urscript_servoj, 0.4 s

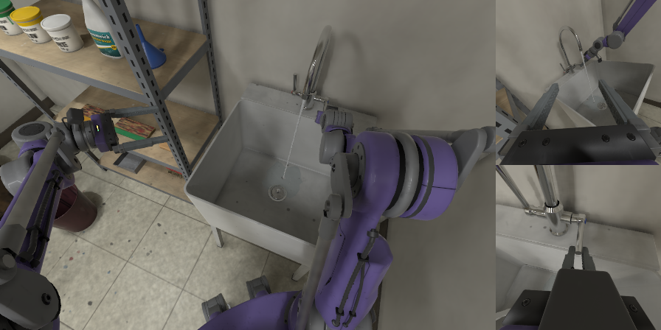R joints 33 19 131 3 34 4, 488 -522 360, 63 -43 -65, -58 -81 -3, 13. L joints 10 16 109 79 96 70, 474 33 562, 4 -98 -20, -98 0 -19, 80. Torso joints 287. Camera 22 -25 1000, 49 -20 -85, -38 -93 0
servoj([0.5750, 0.3285, 2.2899, 0.0525, 0.5905, 0.0732]) # right
rq_move(213) # right
servoj([0.1802, 0.2848, 1.8942, 1.3710, 1.6789, 1.2146]) # left
rq_move(0) # left
set_torso([0.287])

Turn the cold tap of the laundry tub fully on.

servoj([0.5772, 0.3333, 2.2947, 0.0640, 0.5979, 0.0562]) # right
rq_move(158) # right
servoj([0.1802, 0.2848, 1.8931, 1.3710, 1.6789, 1.2145]) # left
